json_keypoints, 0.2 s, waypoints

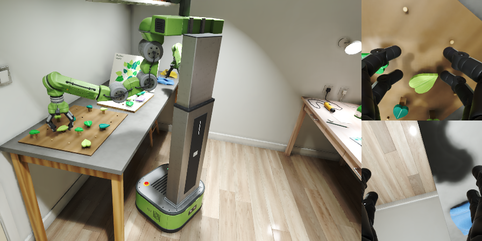R 410 -429 135, 0 1 -100, 97 24 0, 126, tips 18 -74 147, 18 74 147, -18 74 147, -18 -74 147. L 288 623 77, 0 -1 -100, 47 88 -1, 54, tips 18 35 147, 18 -35 147, -18 -35 146, -18 35 146. Base. Camera -816 1071 714, 53 -72 -45, -77 -63 10
{"right": {"points": [409.9, -429.5, 255.2, 339.0, -446.1, 135.1, 481.0, -411.6, 135.4], "thumb": [18.4, -73.8, 146.7], "index": [18.4, 73.7, 146.7], "middle": [-18.4, 73.7, 146.7], "ring": [-18.4, -73.7, 146.7]}, "left": {"points": [287.5, 624.1, 197.5, 305.2, 655.1, 77.1, 270.3, 590.3, 77.8], "thumb": [18.5, 34.9, 146.5], "index": [18.4, -34.7, 146.8], "middle": [-18.4, -34.6, 146.5], "ring": [-18.4, 35.1, 146.3]}, "base": [0.0, 0.0, 0.000]}

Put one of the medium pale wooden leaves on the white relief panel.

{"right": {"points": [409.8, -429.3, 255.4, 339.0, -445.9, 135.2, 481.0, -411.5, 135.6]}, "left": {"points": [262.7, 661.3, 197.5, 278.9, 693.9, 77.3, 246.1, 627.5, 77.7], "thumb": [18.4, 35.1, 146.5], "index": [18.4, -35.0, 146.9], "middle": [-18.4, -34.7, 146.5], "ring": [-18.4, 35.2, 146.2]}, "base": [0.1, 0.1, 0.000]}
